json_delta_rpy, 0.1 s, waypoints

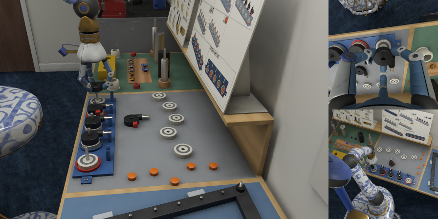R 379 178 79, 0 -1 -100, 60 80 0, 40, tips 0 -27 146, 24 14 146, -25 15 146. Base. Camera 490 -719 479, 12 86 -49, 99 -13 1

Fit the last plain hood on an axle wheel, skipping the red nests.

{"arm": {"position": {"x": 0.1, "y": -0.5, "z": -24.6}, "rotation": {"roll": 0.1, "pitch": 0.3, "yaw": 1.5}, "grip": 0.18, "thumb": {"thumb_x": 0.0, "thumb_y": 15.6, "thumb_z": -6.4}, "index": {"index_x": -19.2, "index_y": -10.9, "index_z": -9.5}, "middle": {"middle_x": 19.1, "middle_y": -10.8, "middle_z": -8.8}}}
